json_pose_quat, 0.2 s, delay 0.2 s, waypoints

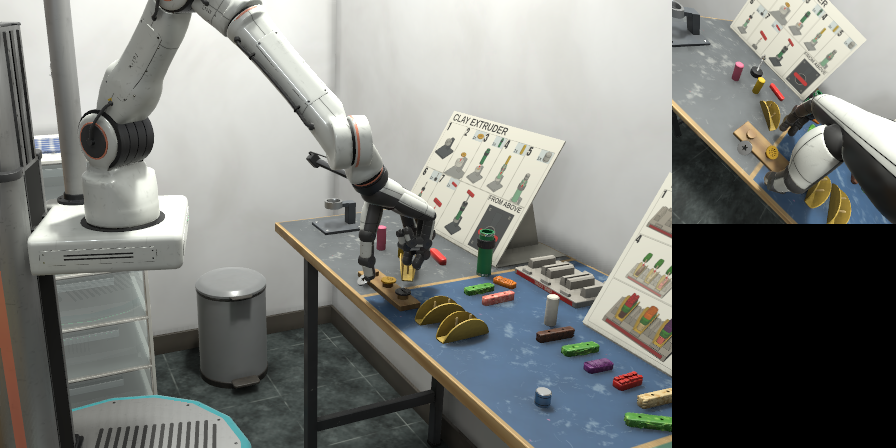R 584 -236 60, -1 1 -100, 87 49 0, 88, tips 22 14 177, 34 122 178, 9 124 178, -14 57 94, -30 55 85. Base. Camera 278 -1434 549, 15 94 -32, 99 -16 1
{"arm": {"position": [0.584, -0.236, 0.060], "rotation": [0.004, -0.506, -0.863, -0.001], "gripper": 0.088, "thumb": [0.022, 0.014, 0.177], "index": [0.034, 0.122, 0.178], "middle": [0.009, 0.124, 0.178], "ring": [-0.014, 0.057, 0.094], "little": [-0.030, 0.055, 0.085]}, "base": [0.000, 0.000, 0.000]}

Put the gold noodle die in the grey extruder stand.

{"arm": {"position": [0.582, -0.232, 0.039], "rotation": [0.005, -0.506, -0.862, 0.000], "gripper": 0.057, "thumb": [0.022, 0.028, 0.177], "index": [0.034, 0.103, 0.178], "middle": [0.009, 0.104, 0.178], "ring": [-0.014, 0.058, 0.093], "little": [-0.031, 0.056, 0.084]}}
